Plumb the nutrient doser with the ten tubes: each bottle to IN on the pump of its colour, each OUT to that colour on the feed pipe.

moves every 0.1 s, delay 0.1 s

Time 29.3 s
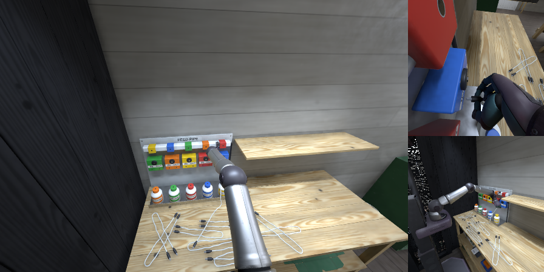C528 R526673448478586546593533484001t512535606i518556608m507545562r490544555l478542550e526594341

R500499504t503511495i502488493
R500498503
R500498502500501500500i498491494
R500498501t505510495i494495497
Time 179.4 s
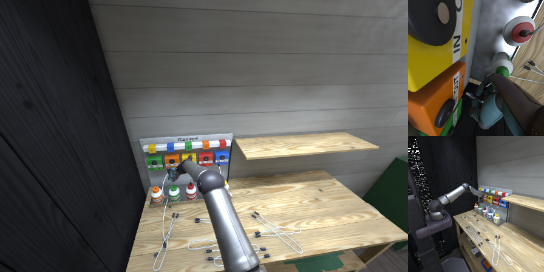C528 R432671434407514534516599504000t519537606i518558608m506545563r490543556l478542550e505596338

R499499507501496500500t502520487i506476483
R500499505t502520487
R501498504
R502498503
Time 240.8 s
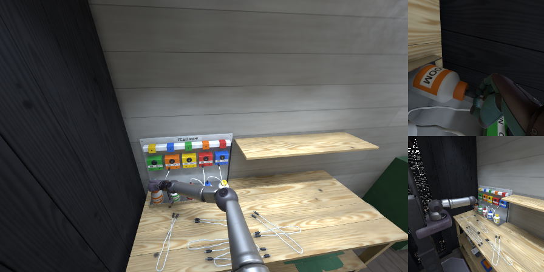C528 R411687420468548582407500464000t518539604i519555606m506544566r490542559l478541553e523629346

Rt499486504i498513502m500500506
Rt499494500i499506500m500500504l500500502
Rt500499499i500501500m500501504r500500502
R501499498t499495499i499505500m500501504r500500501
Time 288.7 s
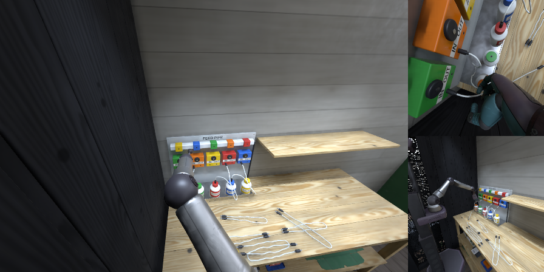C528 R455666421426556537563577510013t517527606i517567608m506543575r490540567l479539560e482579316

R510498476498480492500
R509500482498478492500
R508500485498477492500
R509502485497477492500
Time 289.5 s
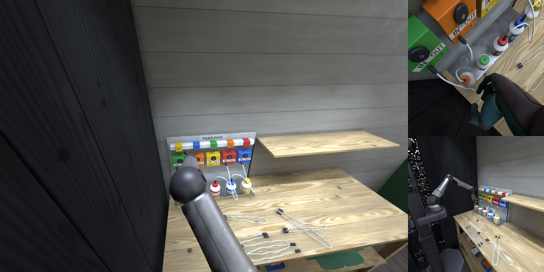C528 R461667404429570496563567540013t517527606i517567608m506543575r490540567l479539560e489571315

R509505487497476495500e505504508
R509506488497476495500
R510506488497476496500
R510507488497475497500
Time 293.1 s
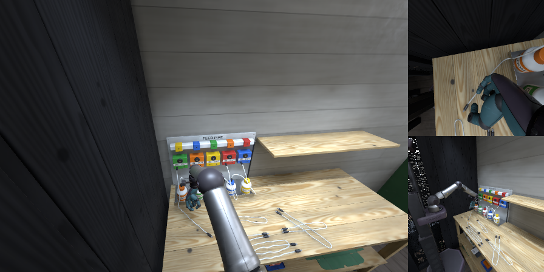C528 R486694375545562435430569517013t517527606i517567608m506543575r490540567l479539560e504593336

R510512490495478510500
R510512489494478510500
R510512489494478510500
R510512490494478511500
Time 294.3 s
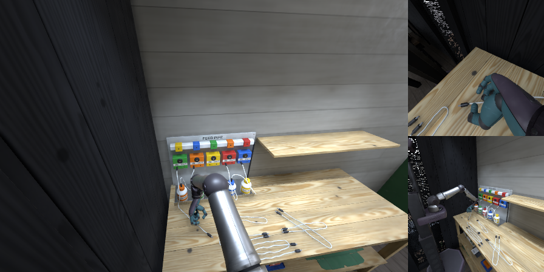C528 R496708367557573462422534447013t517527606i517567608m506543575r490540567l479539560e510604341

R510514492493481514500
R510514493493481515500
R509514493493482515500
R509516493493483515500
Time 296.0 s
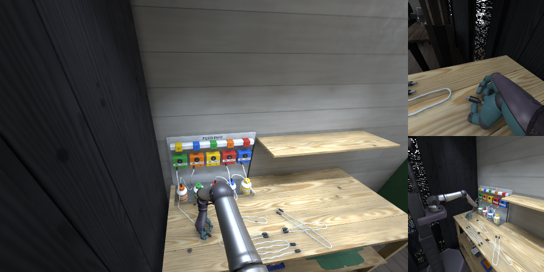C528 R506729359545585471445500416013t517527606i517567608m506543575r490540567l479539560e517621345

R501503499
R501501499
hold
Rt501505500i501495500
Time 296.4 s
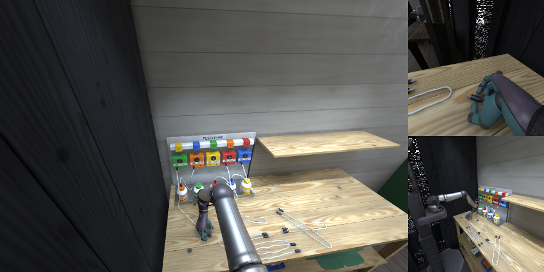C528 R507731359545585471445500416013t517527606i517567608m506543575r490540567l479539560e517622345

hold
Ri501495500
Rt500502500i500495500
Ri500495500
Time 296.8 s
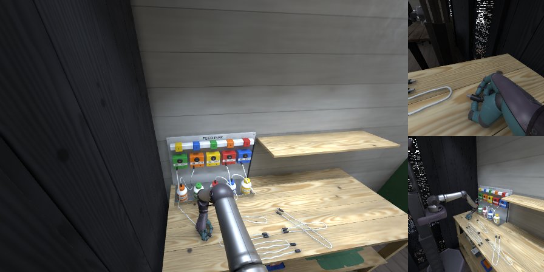C528 R507731359545585471445500416006t518532606i518562608m506543574r490540567l479539560e517622345

Rt499501500i500495500
Rt500503500i501494499
Rt500503498i501495497m500500499r500500499
Rt502512494i503487493m500500497r500500497l500501498
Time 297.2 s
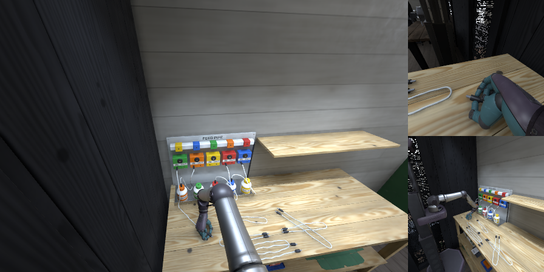C528 R507731359545585471445500416003t517533607i518558609m506543574r490540567l479539560e517622345

Rt503520488i504481487l501500497
R501499499t503522487i503480486m500500497r500500497
R500498500m501500497r500500497l501501497
R499496500t503522486i503480485m501500497r500500497l501500497
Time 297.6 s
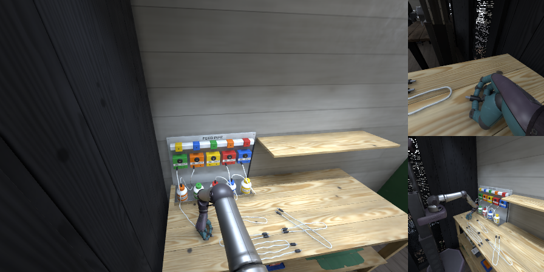C528 R507731359545585471445500416001t517534606i520557608m506543571r490540564l479539557e517622345

R496491502m500500497r500500497
R493486504m500500497r500500497l500500498
R491475505
R491467505m500500497r500501497l500501498
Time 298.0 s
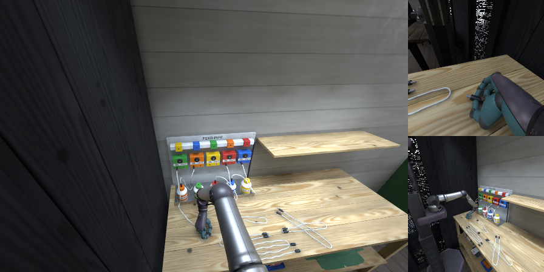C528 R506728359545585471446500416000t517535606i519557608m506543568r490540560l479539554e517621345

R494471503
hold
R500494500m500501498r499501498l500501499
hold
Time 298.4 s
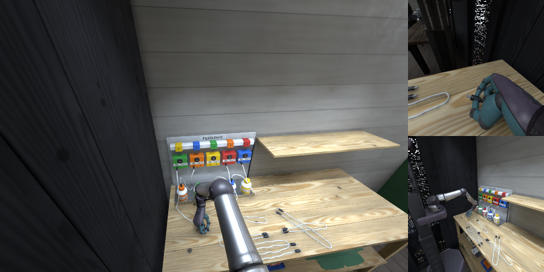C528 R503720361545585471446500416000t517535606i519557608m506543565r490541558l479540552e516614345

hold
R501499499m500501499r500502499l500501499
R501492499502501500500
R500481500507502499500
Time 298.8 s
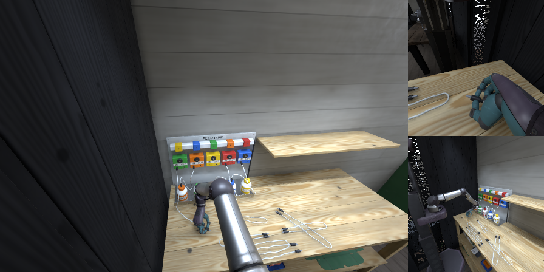C528 R503719361545585471445500416001t517535606i519557608m506545563r490542556l478542551e516614345

R500473502512503497500
R499473503517505497500
R499477504520506497500
R498479505522507497500e496450483
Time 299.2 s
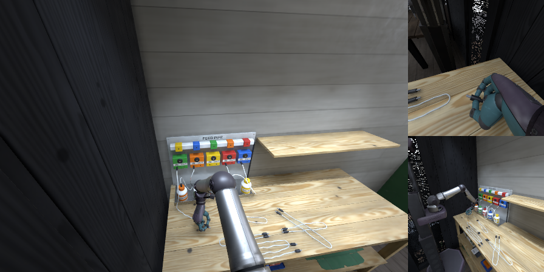C528 R503712362546587482442514419001t517535606i519557608m506545563r490543556l478542551e517602343

R498480507522508497500e495453481
R498480508522509498500e495457480
R498480510522510499500
R498479511522510500500
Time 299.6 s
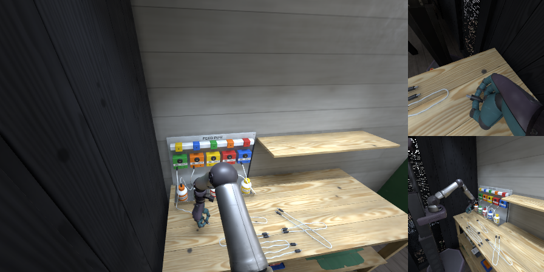C528 R502706366548588500436535432001t517535606i519557608m506545563r490543556l478542551e515586337

R497479513521511500500
R497479514521511501500
R497479516521512502500
R497479518521512503500
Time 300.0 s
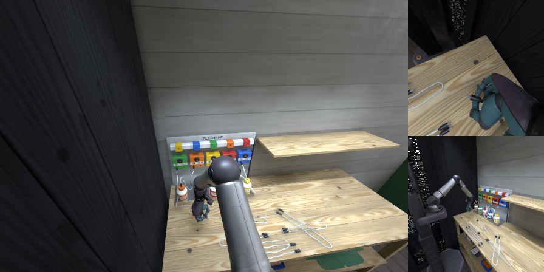C528 R501699371549586515428550451001t517535606i519557608m506545563r490543556l478542551e515574330

R496478519520512504500
R495478521520512505500
R496478522519511507500
R496478524519511508500
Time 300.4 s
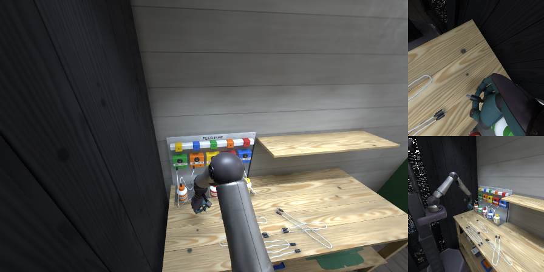C528 R499692379548583528421555474001t517535606i519557608m506545563r490543556l478542551e515566323

R496478526519510510500
R495478527519510511500
R496479529519508512500
R495480530519507513500
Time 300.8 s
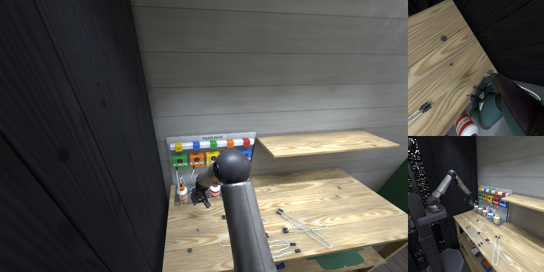C528 R497684388543581540413549495001t517535606i519557608m506545563r490543556l478542551e518561319

R495481531519505514500
R495482532518504515500
R495484532518502515500
R495486533519501515500
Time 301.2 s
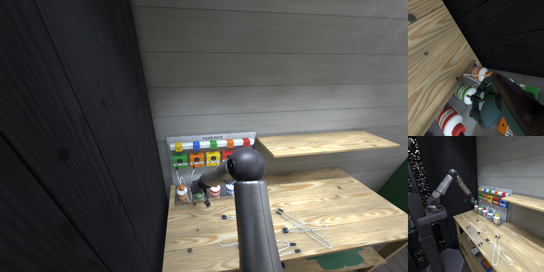C528 R494678399533577555406534510001t517535606i519557608m506545563r490543556l478542551e527560320

R495488534520499515500
R495490535520498514500
R495494536520497514500
R495499536521497513500e561562524
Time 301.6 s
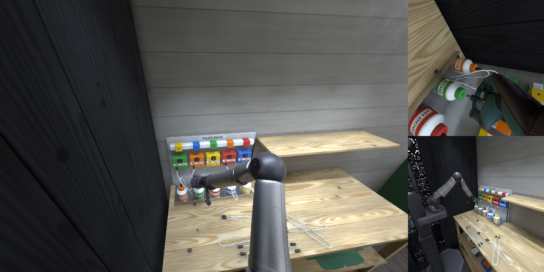C528 R491675412521567571402515514001t517535606i519557608m506545563r490543556l478542551e545568326

R495510536518498511500e551570524
R495525535514498508500e533572524
R495529528e516561520
R497522517504499502500e506540513
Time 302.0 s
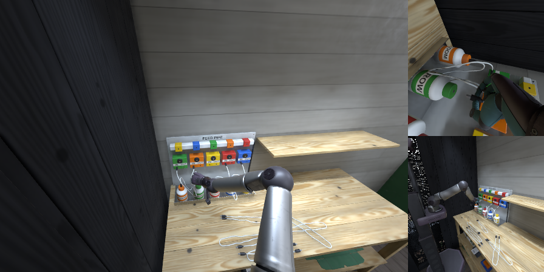C528 R489679424512555583401501513001t517535606i519557608m506545563r490543556l478542551e562589334

Re504519505
hold
hold
R500500499
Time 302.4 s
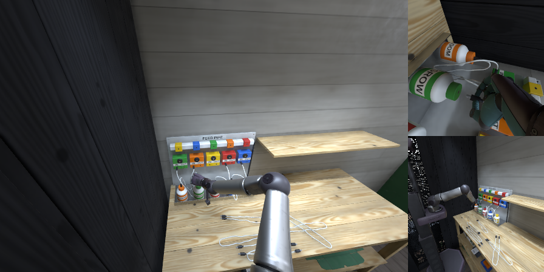C528 R488683427511553584401500513001t517535606i519557608m506545563r490543556l478542551e564598337

R500501499501500500500
R500504498505500500500
R499508497509500501500
R499512497512500501500
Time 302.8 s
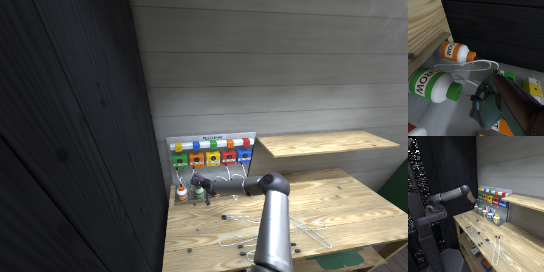C528 R488684427511551586401500513001t517535606i519557608m506545563r490543556l478542551e564599337

R499513497513500502500
R500510497
R500507498505500501500
hold
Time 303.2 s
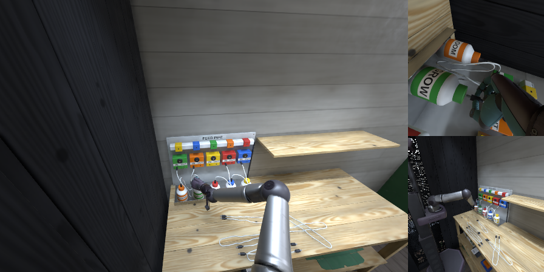C528 R488687427510540591401496513001t517535606i519557608m506545563r490543556l478542551e567609338

hold
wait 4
R500499498
hold
hold
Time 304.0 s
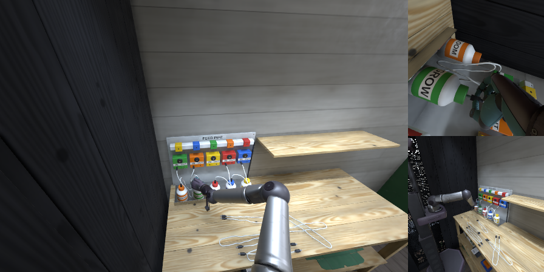C528 R488688427510539591401496513001t517535606i519557608m506545563r490543556l478542551e568611338

R500499499
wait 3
R501500500
R501502500
R501503499
R501503498500500502500
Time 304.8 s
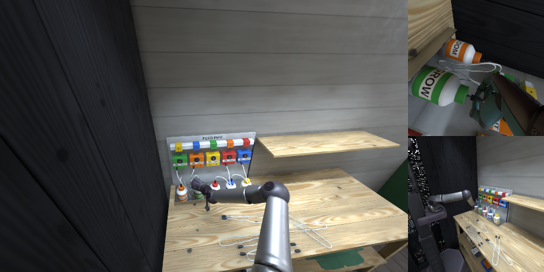C528 R488688427510539591401496513001t517535606i519557608m506545563r490543556l478542551e568611338

R501503498501500504500
R501505498501500505500e511521497
R501506498501500506500e512523496
R501506498e509519497
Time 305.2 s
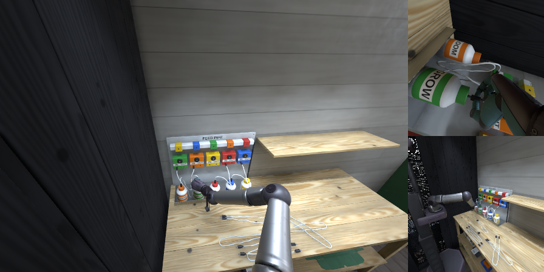C528 R488689427508539592401492513001t516535606i519557608m506545563r490543556l478542551e570614338

R501506499500500503500
hold
hold
hold
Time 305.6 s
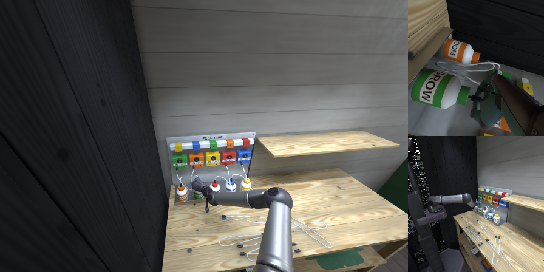C528 R488689427507539592402488513001t516535606i518557608m506545563r490543556l478542551e572619337

hold
hold
hold
R500507498
hold
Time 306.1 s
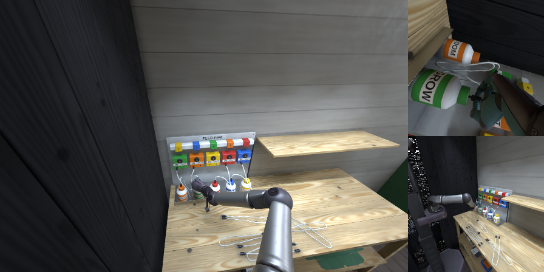C528 R488689427507539592402488513001t516535606i518557608m506545563r490543556l478542551e572619337

hold
hold
R500506499t505525483i506475479
Rt506526482i507474478
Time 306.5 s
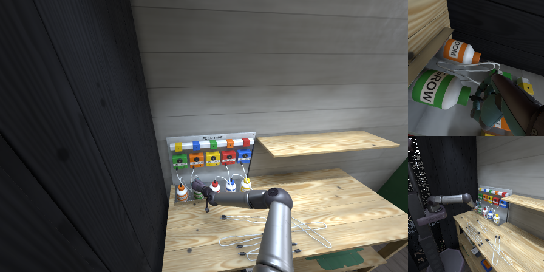C528 R488690427507539592402488513001t516535606i518557608m506545563r490543556l478542551e572619337

Rt506527481i507473477
R500506498499500498500
R498503498499500493500
R497500498498500489500t504521487i505478484
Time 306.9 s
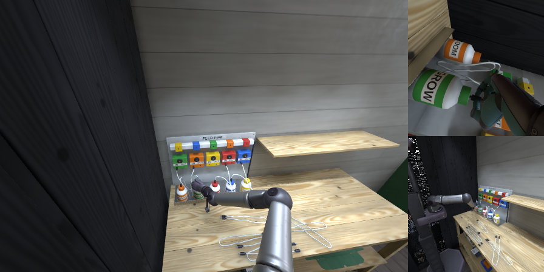C528 R488690428508539592401489513001t516536606i518557608m506545563r490543556l478542551e572619337

R498499499498500490500t502508497i502491496
R499499499499500493500t500499500i500501500
R500500499500500497500t500497500i500503500
Rt500496501i499504500
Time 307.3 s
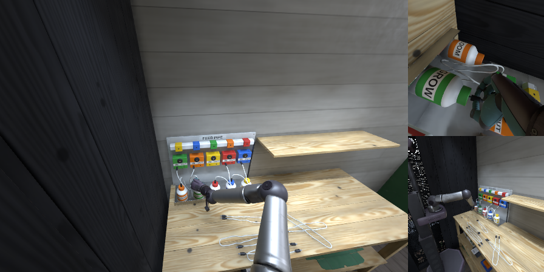C528 R488690427511540591401499513003t516534607i519558608m506545563r490543556l478542551e566611339

Rt500497500
Rt500498500
Rt501501499i500502499m500499505r500499502l500499501
R500497499m500498507r500498506l501498505
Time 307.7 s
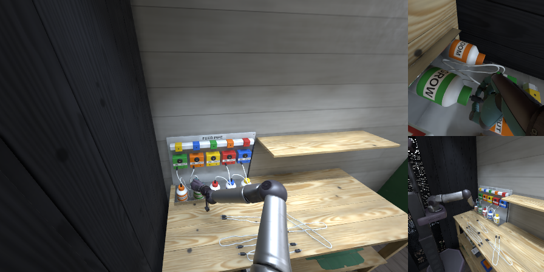C528 R488690427512539591401500513008t516531606i518561608m506545563r490543556l478542551e566610339

R501490500496501500500i500501500m500499508r500498504l500498504
R502484501492502501500t501500500m500500506r500497504l501498506
R502484501492502501500m500500505r500499505
Rl501499504
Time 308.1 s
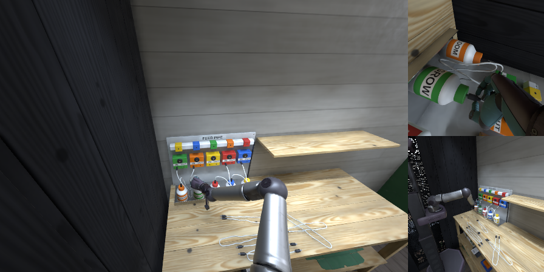C528 R488687427513544589401500514006t517532606i518563608m506543572r490540561l478539556e565607338

hold
Rr500500502
R500499500
Rt500505500i500494499r500500501
hold
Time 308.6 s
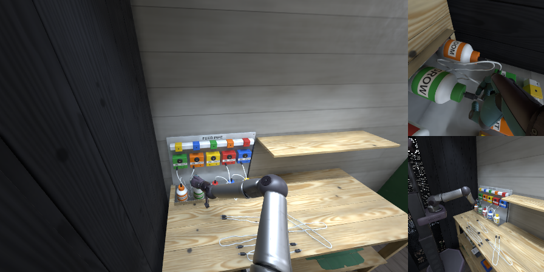C528 R488686428513547587401500515006t517532606i518563608m506543574r490540566l479539559e564603338

hold
Ri501495500
hold
Rt500497500i500499500
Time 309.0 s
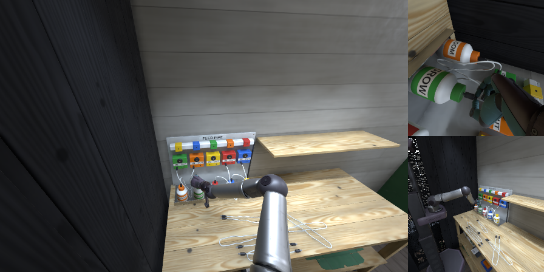C528 R488686428513547587401500515000t517536606i519557608m506543574r490540566l479539559e563603338

Rt502508494i502491493m500500499r500501499l500501499
Rt503519487i504482486m500500497r500500497l500500498
Rt505528480i506475479l501500497
Rt504523484i505477482m500500497r500500497l501500497
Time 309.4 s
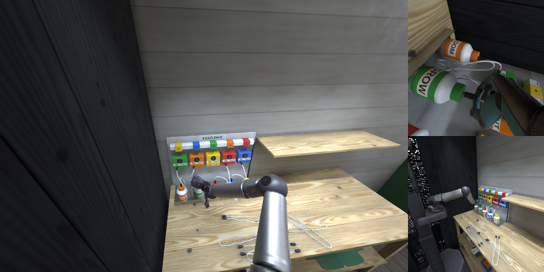C528 R488686428513547588401500515000t517538604i519554607m506543572r490540564l479539558e563603338

Rt504524484i506476481m500500497r500500497
Rt504524484m500500497r500500497l500500498
Ri506476480m500500497r500500497l500500498
Rt504524483m500500497r500500497l500500498
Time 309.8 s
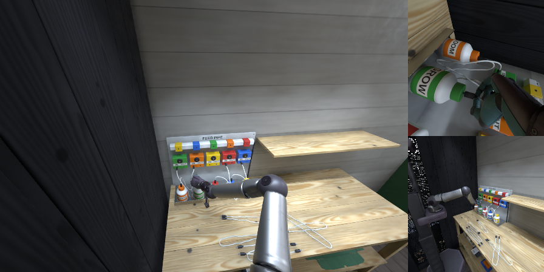C528 R488686428513546588401500515000t518540604i519554607m507544569r490540561l479539555e564603338

hold
Ri506475479m500500497r500501498l500501498
R501502498
R501503498m500500497r500501498
R502506499
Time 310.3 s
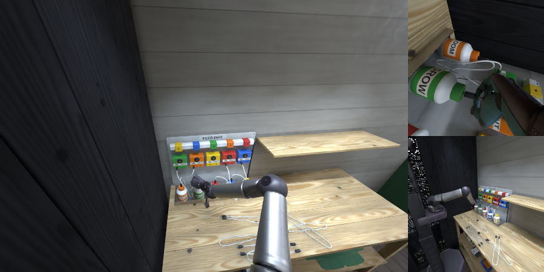C528 R488686428513546588401500515000t518540604i519554607m507544565r490541558l479540552e564603338

R502509499m500501498r499501499l500501499
R502512499e505514501
R503515499e505514501
R503517498r500501499l500501499
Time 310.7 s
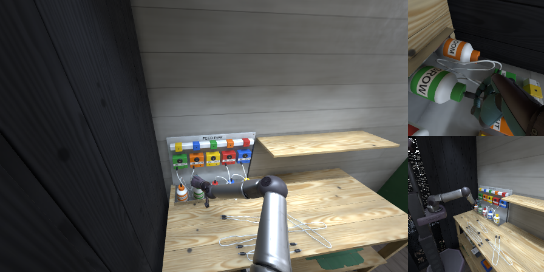C528 R488686429513546588401499515000t516540603i519554607m507545563r490542557l478541551e564604339

R504519497
R502521494t506520486i506476481r500502499
R503524493498499499500t506520485
R502525494
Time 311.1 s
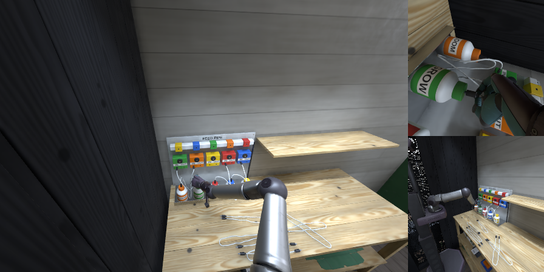C528 R489687430513546588401499515000t516544602i520551606m507545562r490543556l478542550e564607340

Rt507523483i506476479
Rt507524482
Ri506476478
Rt508524481
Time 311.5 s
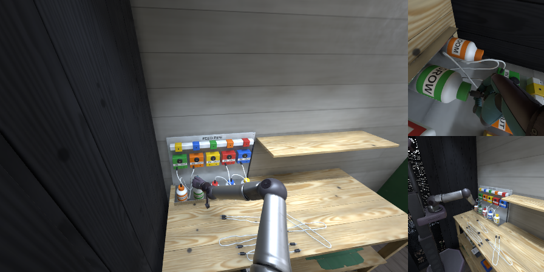C528 R489689430513547587401499515000t514545603i520549607m506546560r490543556l478542550e565608340

Ri506476477
R500511493t511521484
R500503495i505481480m500500504
R500497497t511518485i505482482m500500502l500500501
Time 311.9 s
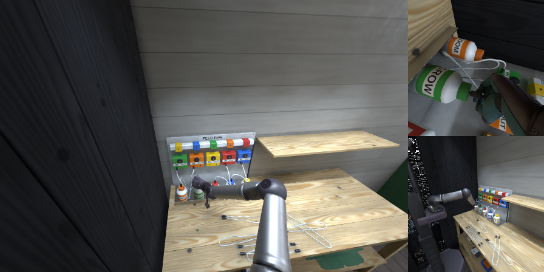C528 R489689430513547587401499515000t511551602i521543605m506545559r490543556l478542550e565608339

R499496497t509508492i503491490m500499506r500499502l500500502
Rt506491502i499509500m500498511r500499505l501497504
R499498497t503482504i497519503r500497509l501498506
Rt503482505m500499509l500499504
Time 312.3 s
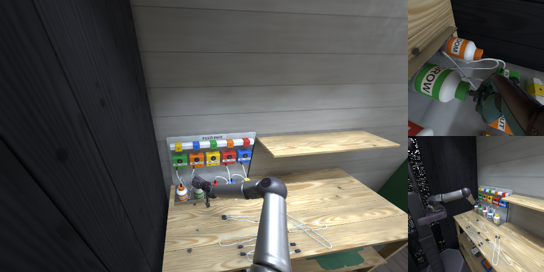C528 R489688430513547587401500515000t511548603i520546605m506543563r490542559l478540553e564606338

R499500496t505485504i498515502m500500507l500500502
Rt504494501i499506500m500500506r500500502l500500502
Ri499503500m500501507
R500501498i500501500m500501507r500500501
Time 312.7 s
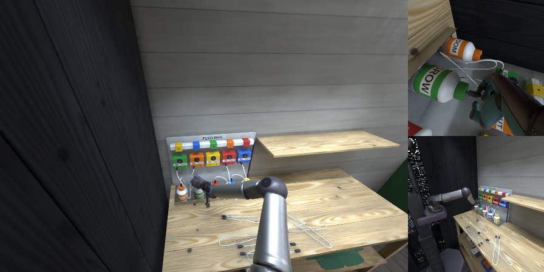C528 R489688430513547587401500514006t516532607i518564608m506543572r490540565l478540557e564606339

R498496494m500502507l501500501
R497493490
R497493491i500497498m499502504
Ri500497499m499501501l500499501
